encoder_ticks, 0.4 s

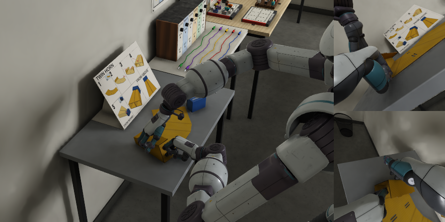R joints 93 19 -95 85 68 -57 22, 711 112 82, -14 -17 -97, 64 73 -22, 0, tips 84 118 98, 33 101 130, 7 98 135. L joints 54 35 -80 107 -35 -81 88, 683 86 14, 61 21 -77, -78 -4 -63, 0, tips 30 -54 100, 25 -62 154, 8 -54 93. Torso joints 520. Base. Camera -119 1221 1306, 47 -65 -60, -81 -59 1
3104,2266,965,3016,2820,1402,2301,0,84,118,98,33,101,130,7,98,135,2660,2448,1142,3260,1655,1132,3050,0,30,-54,100,25,-62,154,8,-54,93,520,0,0,2048

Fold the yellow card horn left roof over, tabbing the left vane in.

3109,2266,960,3013,2830,1399,2296,0,84,118,98,33,100,130,7,103,139,2661,2447,1142,3251,1658,1137,3051,0,31,-55,100,25,-65,155,8,-54,93,519,0,0,2048
